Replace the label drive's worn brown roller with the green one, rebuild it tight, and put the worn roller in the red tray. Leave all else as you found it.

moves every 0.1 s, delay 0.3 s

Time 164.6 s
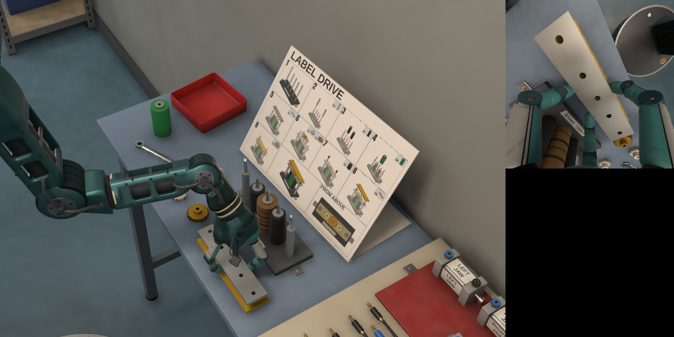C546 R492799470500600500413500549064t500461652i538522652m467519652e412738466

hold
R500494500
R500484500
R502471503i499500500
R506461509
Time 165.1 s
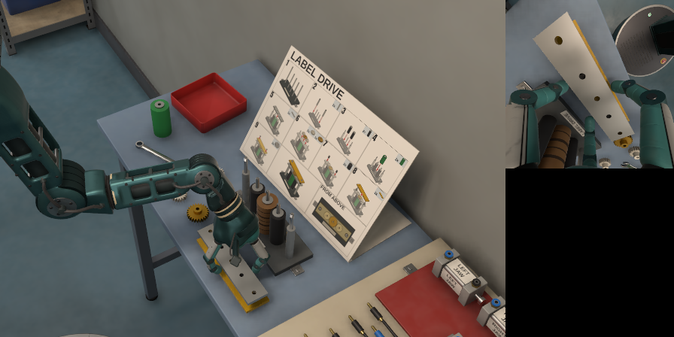C546 R492799470500600500413500549075t500454653i540523652m460523652e412738466

R511456516
R515457522
R519462527
R522466532
R523474534
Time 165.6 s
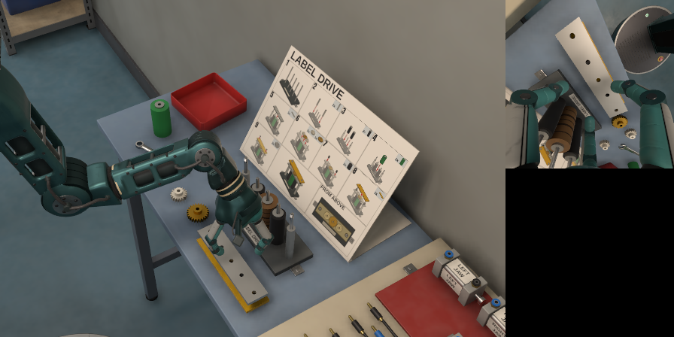C546 R495781475501600500413501549075t500454653i539523652m460523652e418736469

R524484535
R522499532
R517516526
R511528517
R505532508
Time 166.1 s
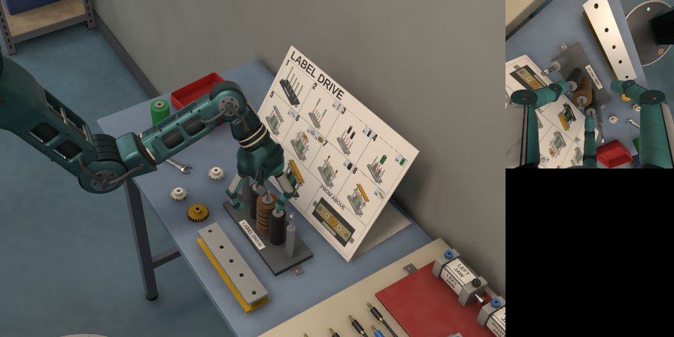C546 R507768492500600500413500549075t500454653i539523653m460523652e434728478

R502529502
R500523500
R500515500
R499507500
hold
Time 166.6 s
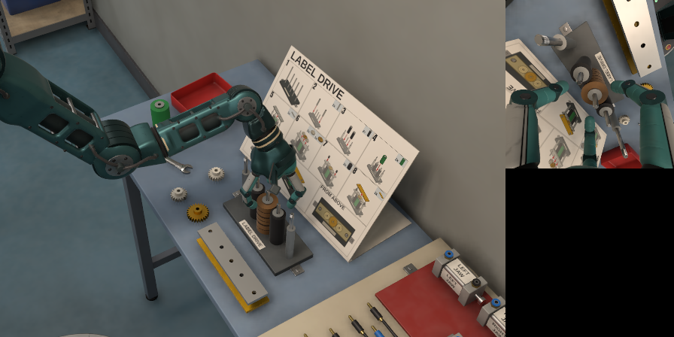C546 R511782498500600500413500549075t500454653i539523653m460523652e435727481

hold
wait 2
Rt500506500i495497500m505497500
Rt500511500i490494500m510494500
Rt500512500i490494500m510494500
Rt500513500i489494500m510494500
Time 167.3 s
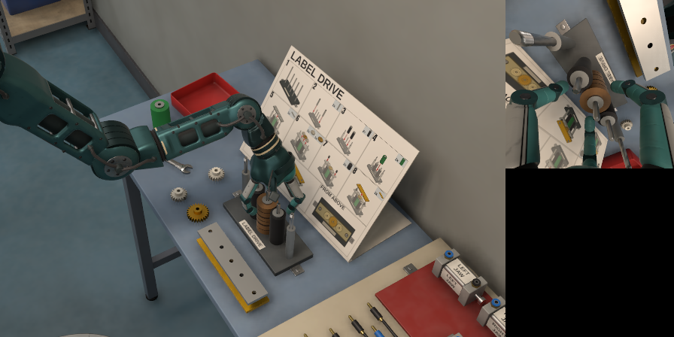C546 R511784498500600500413500549075t500455653i539523653m460523652e435727480

Rt500513500i501501500m510494500
Rt500511500m510494500
Rt500506500m506497500
Rt500501500m505497500
Rt500503498i494496498m503498498
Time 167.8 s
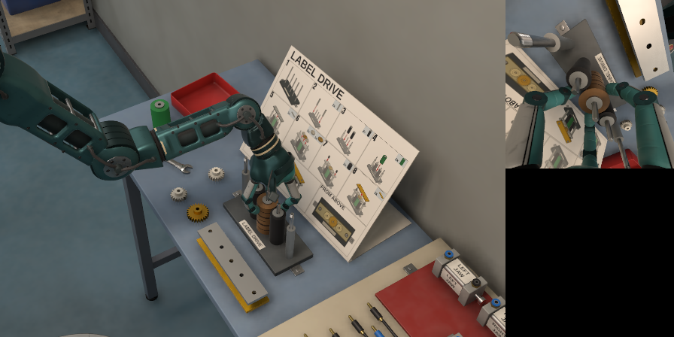C546 R511784498500600500413500549046t500474653i533519653m474515653e435727480

Rt500507497i488493497m508496497
Rt500509496i486492496m510495495
Rt500510496i485491496m512494495
R500493500t500511496i483490495m514492494
R500482500
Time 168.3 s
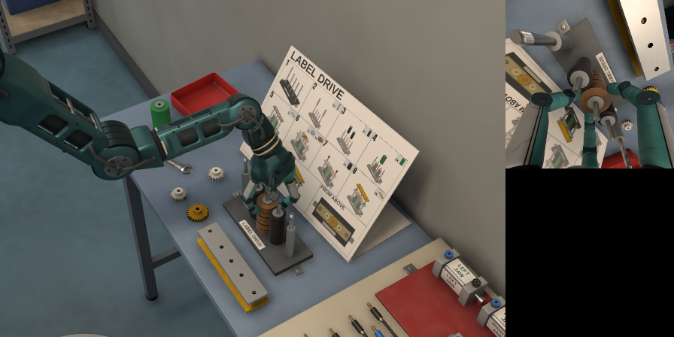C546 R511784498500600500413500549040t500478652i533519652m479512652e435727480

R500471500t500512495i482490494m514492493
R500464500
R500461500
R500461500t500510496i483490495m513493494
R500461500t500512495i481489493m515492492
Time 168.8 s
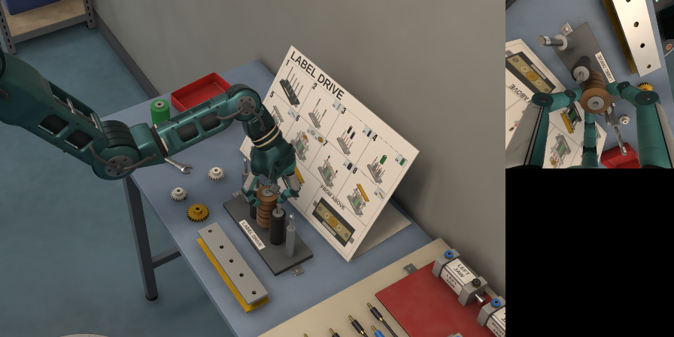C546 R511774498501600500413500549039t500478652i533519653m479512652e435727481

R500461500t500514494i479488492m517491491
R500461500t500515493i477486491m519490490
R500460501m519490490
R496462507m519490490
R490467516m519490490
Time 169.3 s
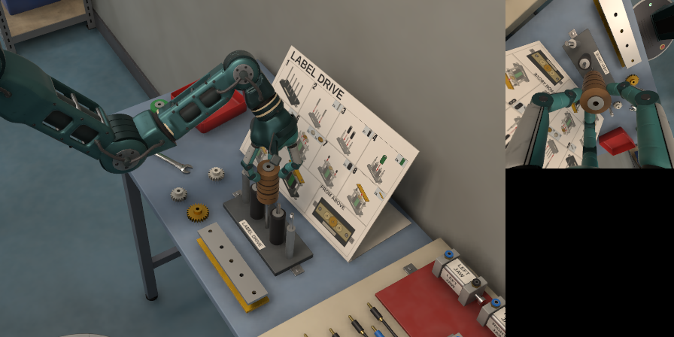C546 R511754498501600500413501549039t500479652i533519652m480512652e440723483

R482477527
R475488537
R471500543m519490490
R470508545m519490490
R470514544m520490490
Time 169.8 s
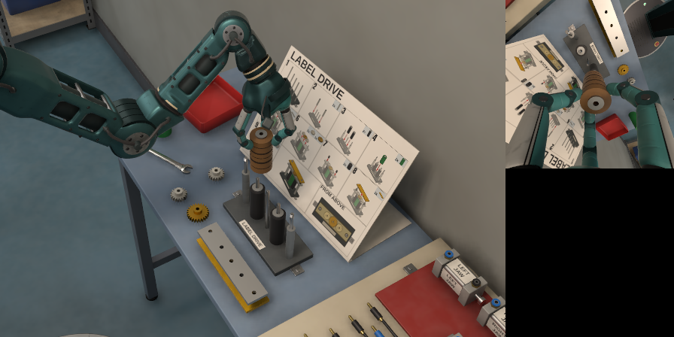C546 R504740508501600500413500549038t500479652i533519652m480512652e441720490

R471517543m520491490
R472521541m520491490
R473523540m520491490
R474525540m520491490
R474527539m520491490
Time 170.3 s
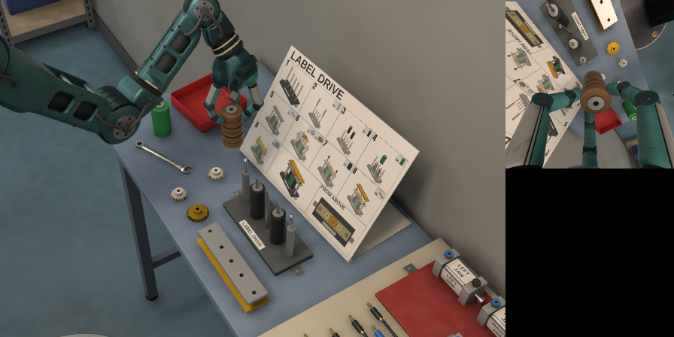C546 R489747531501600500413501549038t500479652i533519652m480512652e432721500

R475529537m520491490
R476532536m520491490
R478534534m520491490
R479538531m520491490
R482540526m520491490
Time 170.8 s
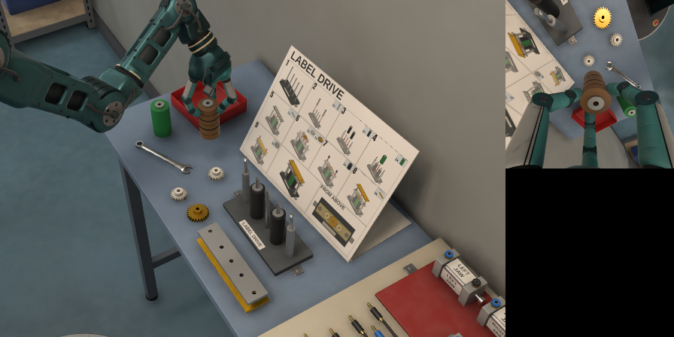C546 R476763551500600500413501549038t500479652i533519652m480512652e424721507

R487541519m520491490
R492536511m520491490
R497527505m520492490
R500516501m520492490
R501506500m520492490
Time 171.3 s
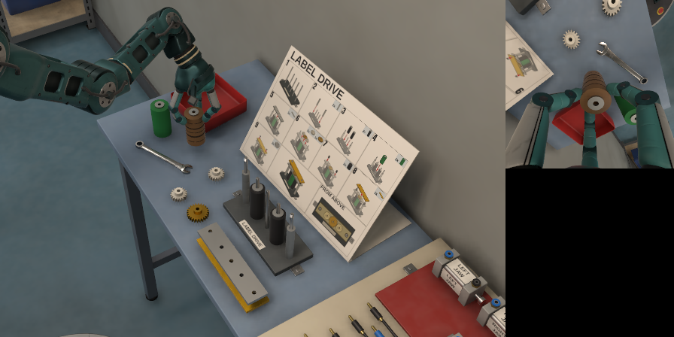C546 R467783563500600500413500549038t500479652i533519652m480512652e421716515

Rm520492490
Rm520492490
Rm520492490
Rm520492490
Rm520492490
Rt501514494m521492490
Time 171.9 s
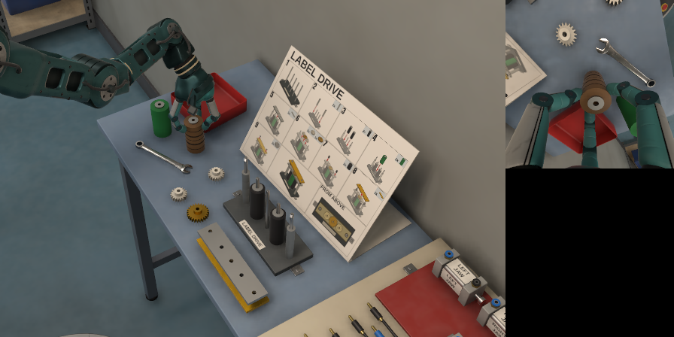C546 R467788564500600500413500549038t500479652i533519652m480512652e421715516

Rt501514494m521492490
R500500500t500507497i488493496m511496495
Rt500500499i499500500m501500500
Rt500499500i501500500m499500500
Rt500499500i501501500m499501500
Rt500498500i501501500m498501500
Rt500498500i502501500m498501500
Rt500487500i507504500m490506500
Rt500482500i511506500m486508500
Rt500482500i511506500m486508500
Ri506503500
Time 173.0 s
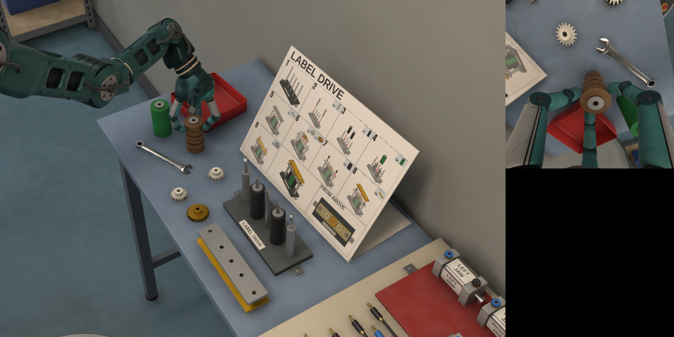C546 R467788564500600500413500549046t500475652i536521653m476514652e422715516

Ri501501499
Ri498499499m498501500
R500494500i497498500
R500484500i496498500
R497477501i496498500
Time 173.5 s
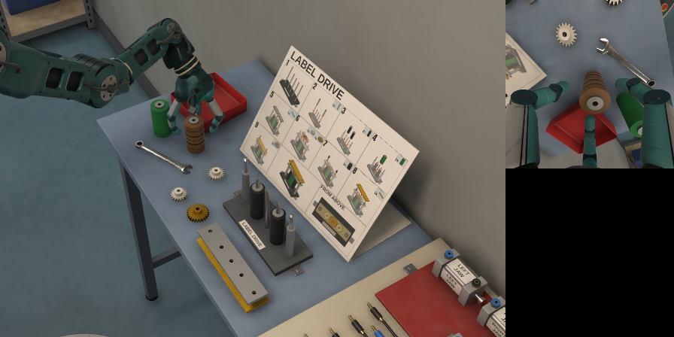C546 R467788564500600500413500549078t500455652i545526652m462522652e422715516

R493477504i496498500
R483482510
R470488518
R462494524
R460499525
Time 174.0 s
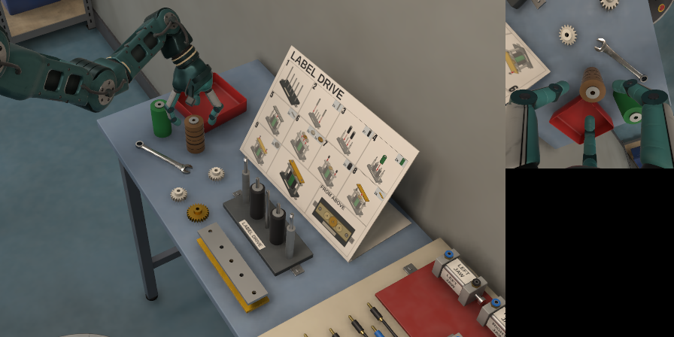C546 R465779565500600500413500549074t500455652i541523652m461522652e419716515

R466502522
R476504515
R487504508
hold
hold
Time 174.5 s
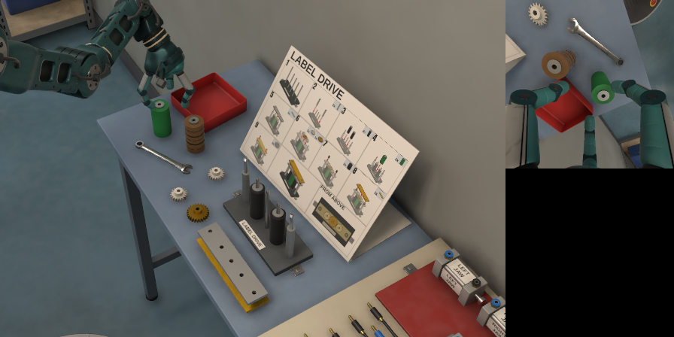C546 R447777576501600500413501549074t500455652i540523652m461522652e411712523

hold
hold
hold
R500503502500495500500
R500507503500491500500
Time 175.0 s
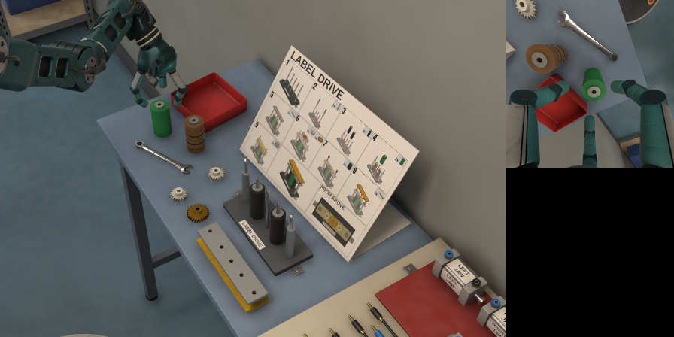C546 R445778577500600500413500549074t500455652i540523652m461522652e411712523

R500512503500488500500
R500516502500488500500
R500518500500492500500
R500518500
R501511500
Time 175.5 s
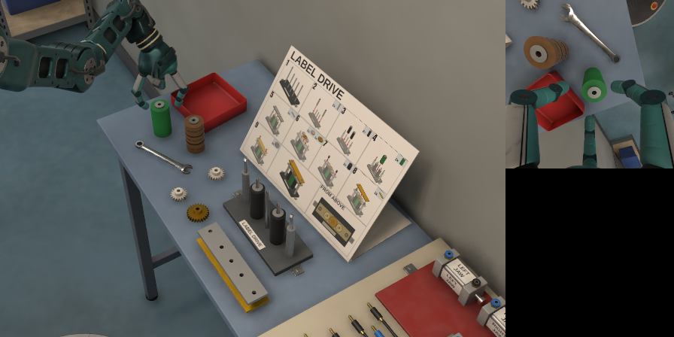C546 R445782579500600500407500537074t500455652i540523652m461522652e410713523

hold
hold
R500500500
hold
hold
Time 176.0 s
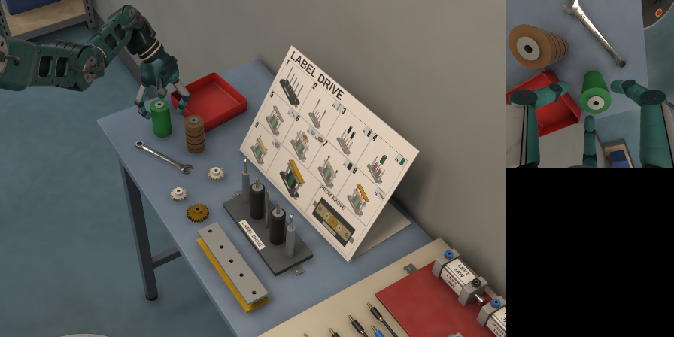C546 R445788579500600500406500533074t500455652i540523652m461522652e411712523

Rt500509500i499499500m507496500
Rt500509501m506496501
Rt500509501m506496501
Rt500509500m506496500
Rm507496499
Rm507496499
Rt500502500
